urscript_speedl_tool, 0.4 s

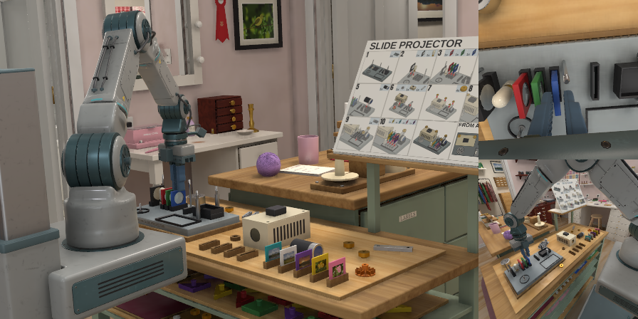R -191 399 1947, 0 100 0, 68 0 -74, 13. Base. Camera 505, -1 17 99, 100 5 0

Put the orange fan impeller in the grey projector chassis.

speedl(in_tool([-0.013, 0.208, -0.035, 0.00, 0.00, 0.00]), a=5)
rq_move(216)
set_base([0.000, 0.000, 0.000])
